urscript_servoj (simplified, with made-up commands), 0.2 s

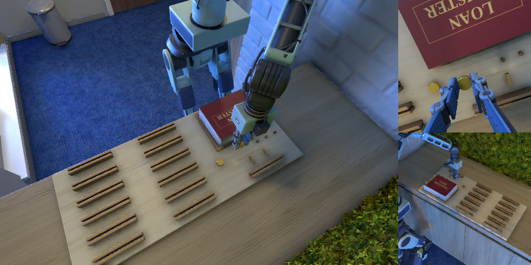R joints -19 52 -56 96 49 59 133, 529 -166 94, 1 -1 -100, 10 99 0, 23. Torso joints 389. Base. Camera 716 -445 687, -41 26 -87, 49 87 3
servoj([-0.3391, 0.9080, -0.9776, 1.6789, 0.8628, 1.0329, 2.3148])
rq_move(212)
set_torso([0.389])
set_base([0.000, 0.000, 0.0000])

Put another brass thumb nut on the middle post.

servoj([-0.3827, 0.8325, -1.0001, 1.7014, 0.7958, 1.0665, 2.2151])
rq_move(255)
